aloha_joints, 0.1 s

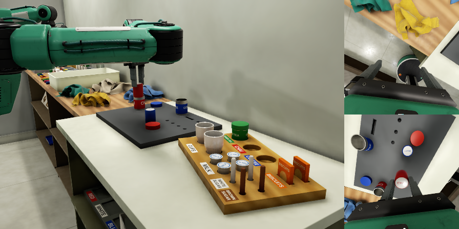R joints 89 42 -83 103 -89 96 -40, 584 -196 166, 0 0 -100, -98 -18 0, 40. L joints 106 58 -92 113 102 -97 56, 517 288 241, 0 0 -100, 0 -100 0, 110. Torso joints 577. Base. Camera -272 -1045 378, 75 60 -28, 62 -79 -2
[1.854, 1.014, -1.609, 1.974, 1.787, -1.697, 0.970, 1.00, 1.558, 0.740, -1.453, 1.789, -1.561, 1.679, -0.707, 0.36, 0.577, 0.000, 0.000, 0.000]

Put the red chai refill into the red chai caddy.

[1.853, 1.015, -1.609, 1.974, 1.786, -1.695, 0.970, 1.00, 1.559, 0.615, -1.458, 1.643, -1.582, 1.672, -0.730, 0.34, 0.578, 0.000, 0.000, 0.000]
